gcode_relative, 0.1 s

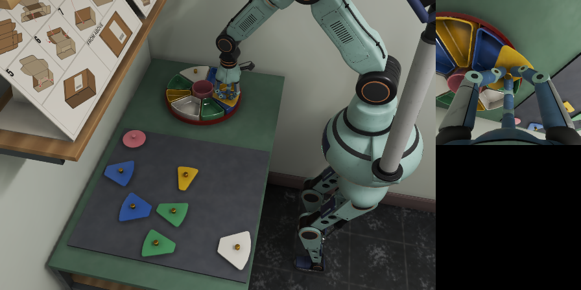R 471 -87 99, 1 1 -100, -2 100 1, 9, tips 0 -13 146, 11 6 146, -11 7 146. Base. Camera 266 1047 1177, 14 -63 -77, -98 -21 0

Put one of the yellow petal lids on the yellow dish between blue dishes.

G91 G1 X2.6 Y-25.5 Z0.3 A-0.4 B0.1 C7.7 S0.0
